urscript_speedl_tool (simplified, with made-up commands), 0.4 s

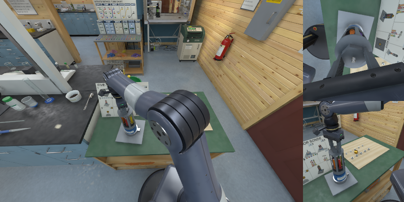R -159 480 359, 1 100 0, -35 0 94, 46. Base. Head 33 49. Camera 774, 0 75 66, 100 0 0

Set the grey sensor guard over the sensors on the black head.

speedl(in_tool([0.001, 0.001, 0.009, 0.00, 0.00, 0.00]), a=5)
rq_move(170)
set_base([0.000, 0.000, 0.000])
set_head([0.00, 0.00])
